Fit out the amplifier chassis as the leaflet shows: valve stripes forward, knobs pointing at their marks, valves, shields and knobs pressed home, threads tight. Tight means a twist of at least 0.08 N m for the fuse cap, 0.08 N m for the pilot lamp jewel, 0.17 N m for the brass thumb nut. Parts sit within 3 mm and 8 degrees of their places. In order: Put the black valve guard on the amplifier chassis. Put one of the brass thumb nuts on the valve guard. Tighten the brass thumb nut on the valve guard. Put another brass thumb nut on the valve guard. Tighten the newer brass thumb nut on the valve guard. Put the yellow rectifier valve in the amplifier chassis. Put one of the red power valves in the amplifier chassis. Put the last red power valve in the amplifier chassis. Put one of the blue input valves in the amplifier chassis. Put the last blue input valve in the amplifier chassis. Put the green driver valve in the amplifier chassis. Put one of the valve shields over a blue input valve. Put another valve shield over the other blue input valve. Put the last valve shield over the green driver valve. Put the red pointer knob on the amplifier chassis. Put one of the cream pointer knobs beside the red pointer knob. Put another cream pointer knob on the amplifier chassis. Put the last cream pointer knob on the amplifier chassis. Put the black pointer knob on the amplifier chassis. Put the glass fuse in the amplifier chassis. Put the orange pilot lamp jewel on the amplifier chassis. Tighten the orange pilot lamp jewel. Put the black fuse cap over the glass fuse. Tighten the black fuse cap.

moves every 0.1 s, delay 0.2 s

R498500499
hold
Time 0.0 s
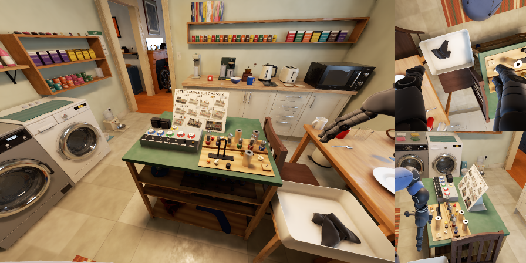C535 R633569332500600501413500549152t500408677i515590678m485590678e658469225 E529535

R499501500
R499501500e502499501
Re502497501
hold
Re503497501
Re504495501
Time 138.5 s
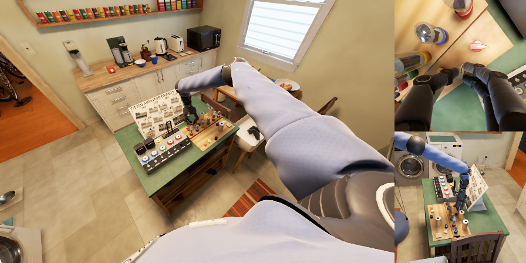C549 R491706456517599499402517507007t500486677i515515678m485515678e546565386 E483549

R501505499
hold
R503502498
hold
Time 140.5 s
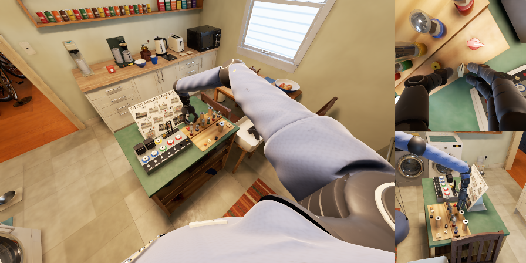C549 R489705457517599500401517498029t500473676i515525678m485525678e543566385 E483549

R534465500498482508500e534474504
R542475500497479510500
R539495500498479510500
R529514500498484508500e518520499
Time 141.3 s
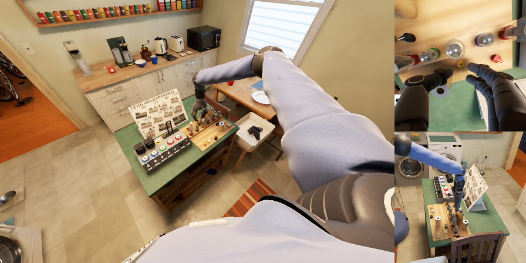C549 R506694458500600500408500462029t500473676i515525678m485525678e576555386 E483549

hold
hold
hold
R502501499
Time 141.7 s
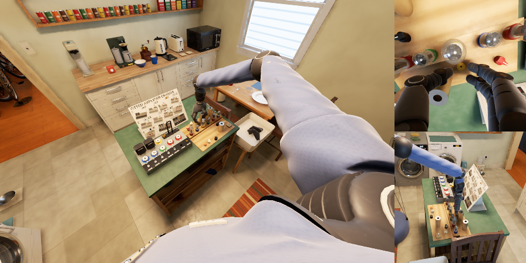C549 R507699457500600500408500461029t500473676i515525678m485525678e576558386 E483549

hold
hold
hold
hold
hold
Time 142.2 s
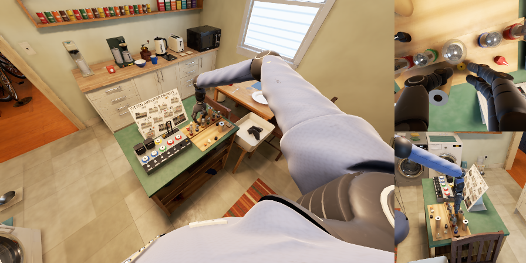C549 R507699457500600500408500461029t500473676i515525678m485525678e576558386 E483549

R502504499
R501509499
R501516499
R501520500500500499500
R501520499
R501516499500500500500
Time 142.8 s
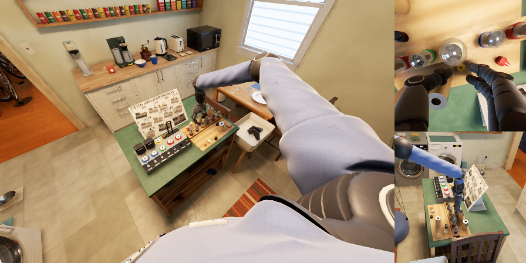C549 R507703458500600500408500461029t500473676i515525678m485525678e575561386 E483549

R503510499
R502507498
hold
hold
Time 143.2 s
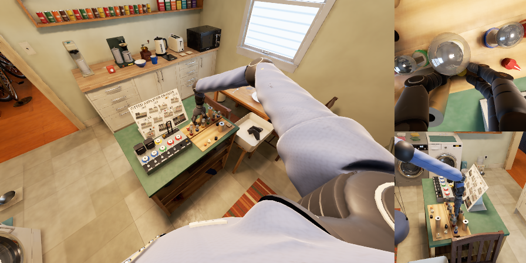C549 R507709458501600499408500461029t500473676i515525678m485525678e572566385 E483549

R502501499
hold
hold
hold
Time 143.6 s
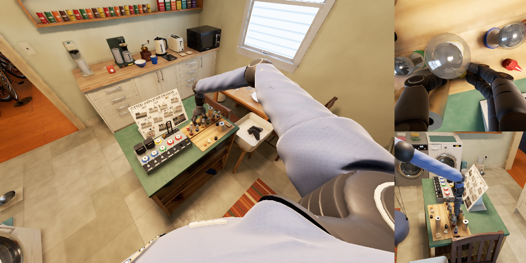C549 R506710458500600500408500461029t500473676i515525678m485525678e572566386 E483549

R502494499
R502487499
R502480499
R502478498e483491502
R502481499
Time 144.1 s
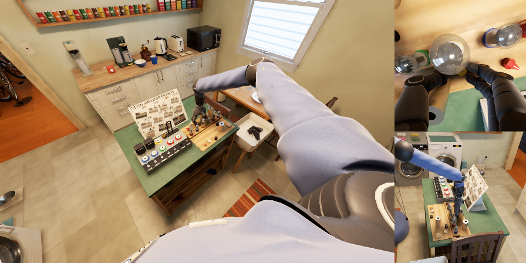C549 R507707458500600500408500461029t500473676i515525678m485525678e573564385 E483549

R501488499
R502496499
hold
hold
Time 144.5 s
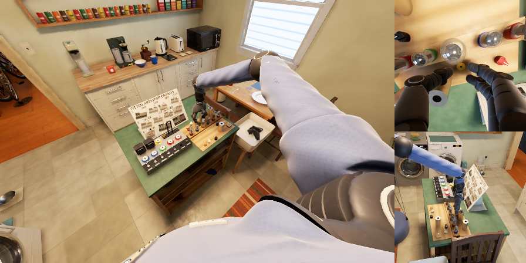C549 R506700458500600500408500461029t500473676i515525678m485525678e575558386 E483549

hold
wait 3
R502504499
R502509499
R502516498
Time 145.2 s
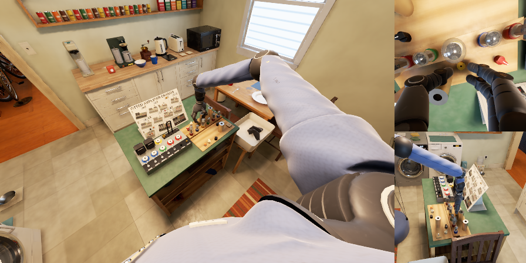C549 R506699458500600500408500461029t500473676i515525678m485525678e575558386 E483549

R502520498
R502520498
R502516499500500500500
R502510499
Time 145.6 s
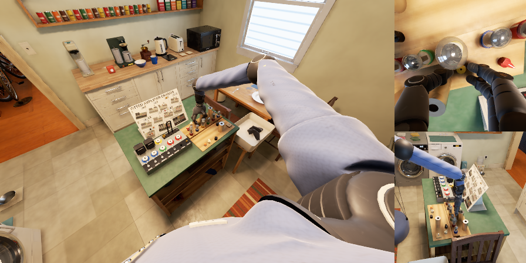C549 R507706457501600499408500461029t500473676i515525678m485525678e573562386 E483549

R502507498
R502504499
hold
hold
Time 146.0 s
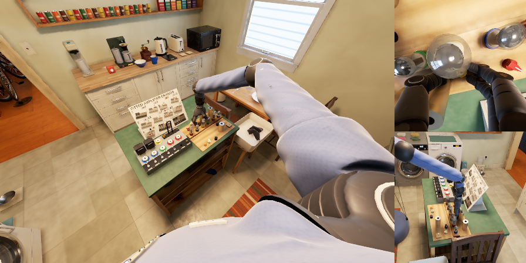C549 R507710458501600499408500461029t500473676i515525678m485525678e572566386 E483549

hold
R502494499
R502487499
R502480499
R502478498
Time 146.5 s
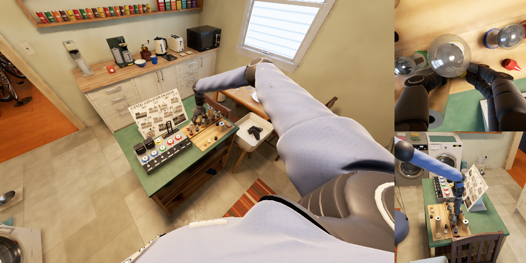C549 R507708458501600499408500461029t500473676i515525678m485525678e572565385 E483549

R502481499
R502488499
hold
hold
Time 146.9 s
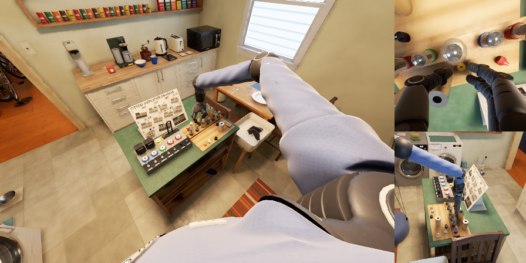C549 R507700458500600500408500461029t500473676i515525678m485525678e575560386 E483549

hold
hold
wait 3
R501504499e473508503
R501509498
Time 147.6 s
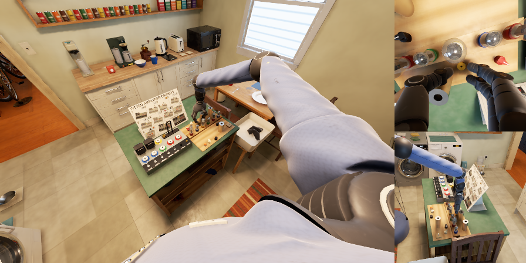C549 R507699458501600499408500461029t500473676i515525678m485525678e575559386 E483549

R501515498
R503520498
R503520499
R502517499
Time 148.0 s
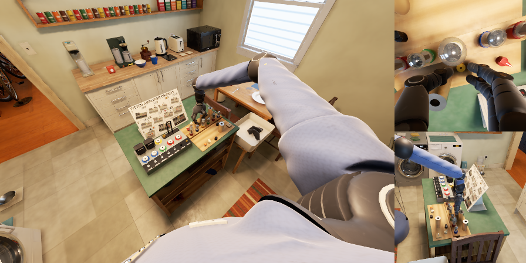C549 R506704458501600499408500461029t500473676i515525678m485525678e574560386 E483549

R501511499
R501507498
hold
hold
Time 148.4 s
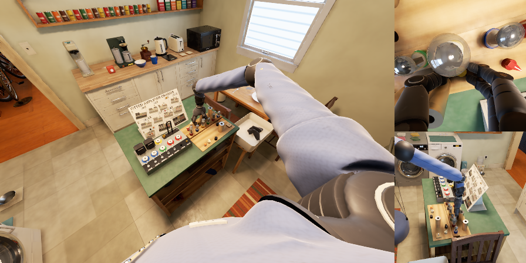C549 R506710458501600499408500461029t500473676i515525678m485525678e572565386 E483549

hold
R502495499
R502487499
R502480499
R502478498
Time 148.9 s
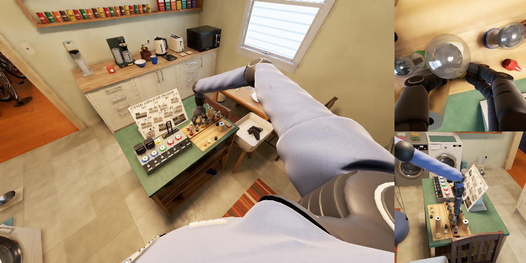C549 R506709458501600499408500461029t500473676i515525678m485525678e572565386 E483549

R503481499
R502488499
hold
hold
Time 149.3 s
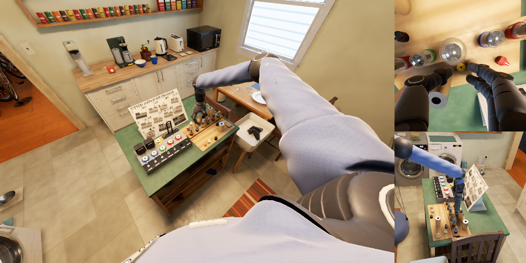C549 R507701458500600500408500461029t500473676i515525678m485525678e575560386 E483549

hold
R502500499
hold
hold
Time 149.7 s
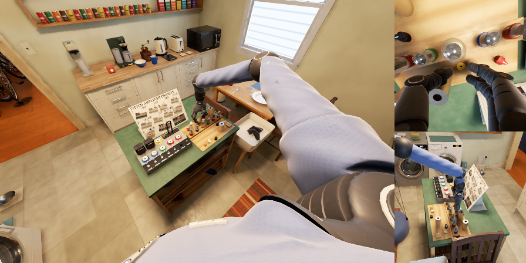C549 R507699458501600499408500461029t500473676i515525678m485525678e575559386 E483549

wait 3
R502505498
R502509498
R502516499
R502520499e472521501
